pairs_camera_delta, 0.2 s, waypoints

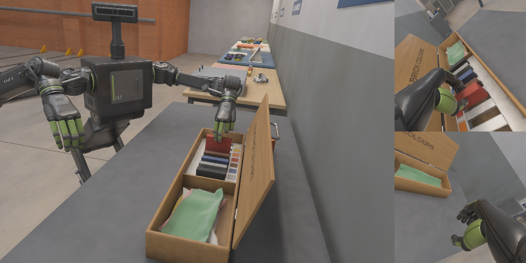R -338 33 744, 4 96 28, 68 18 -71, 37, tips 15 21 124, 21 73 126, 4 73 125, -13 73 122, -28 75 110. L 85 21 1066, -8 94 34, 22 -32 92, 14, tips 16 -32 124, 24 -61 125, 7 -62 125, -10 -43 56, -22 -42 51. Base. Camera 1357, 7 -92 -39

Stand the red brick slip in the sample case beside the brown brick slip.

R: position x=+0 y=+0 z=+0 rotation rx=-0.1 ry=+0.0 rz=+0.0 grip=-1 thumb thumb_x=+0 thumb_y=+0 thumb_z=+0 index index_x=+0 index_y=+0 index_z=+0 middle middle_x=+0 middle_y=+0 middle_z=+0 ring ring_x=+0 ring_y=+0 ring_z=+0 little little_x=+1 little_y=+0 little_z=+0 | L: position x=+1 y=+5 z=+0 rotation rx=+0.2 ry=+0.3 rz=-0.6 grip=-14 thumb thumb_x=+3 thumb_y=-24 thumb_z=-10 index index_x=-2 index_y=+13 index_z=-5 middle middle_x=-1 middle_y=+13 middle_z=-6 ring ring_x=+0 ring_y=+0 ring_z=+0 little little_x=+0 little_y=+0 little_z=+0 | base forward=+0 left=+0 turn_left=+0.0
